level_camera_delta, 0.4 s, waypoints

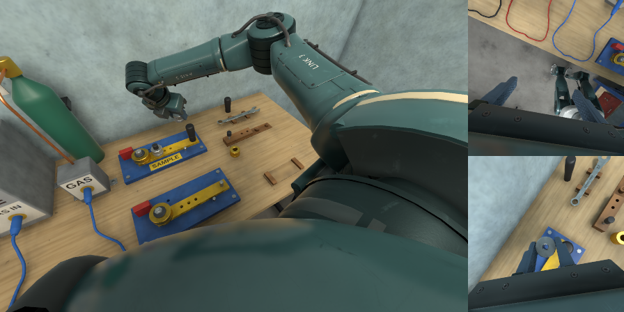R -192 386 508, 12 86 49, 97 0 -24, 35. L -397 186 -118, 0 100 0, 75 0 66, 110. Base. Head -41 50. Camera 511, 0 77 64, 100 0 0

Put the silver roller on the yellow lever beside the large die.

R521510352500543501465 L500500500 B500500500
